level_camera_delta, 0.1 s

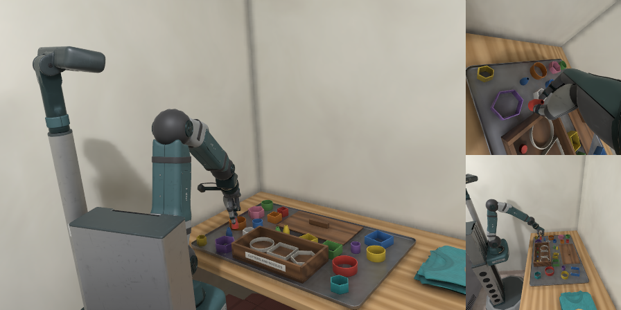R -49 669 1428, 5 99 -14, 22 12 97, 4, tips 15 33 124, 15 61 125, 6 44 66. Camera 780, -2 29 96, 100 8 0

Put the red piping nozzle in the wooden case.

R526503455494509501496t500505499i500496499m500500500
